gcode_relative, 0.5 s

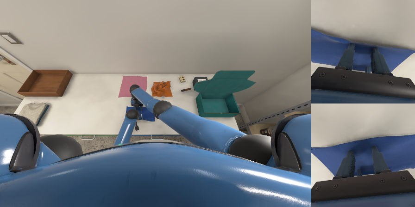R 461 148 17, -26 1 -97, -1 -100 0, 40. L 386 146 17, 26 0 -96, 0 100 0, 39. Base. Head 0 63. Camera 92 0 847, 46 0 -89, 0 -100 0

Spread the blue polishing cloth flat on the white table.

T1 G91 G1 X4.1 Y-0.5 Z7.9 A0.0 B-1.0 C-0.3 S44.2
T2 G91 G1 X-0.8 Y-0.2 Z7.6 A-0.2 B1.0 C-0.4 S43.6
